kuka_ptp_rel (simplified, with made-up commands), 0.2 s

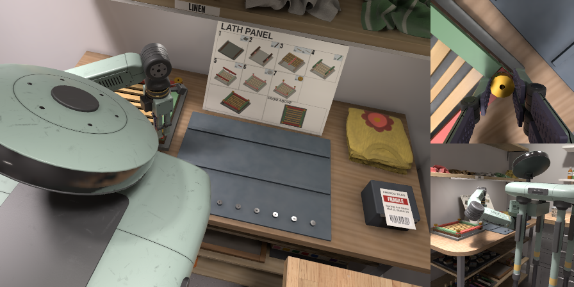R joints -80 106 59 129 58 102 -16, 529 56 883, 0 0 -100, -65 -76 0, 27. Torso joints 503. Base. Camera -114 -239 1682, 62 12 -77, 28 -96 8

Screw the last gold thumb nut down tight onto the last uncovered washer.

PTP_REL {A1 0.21, A2 -0.09, A3 -0.05, A4 -0.11, A5 0.07, A6 0.33, A7 23.34}
GRIP(18.2)
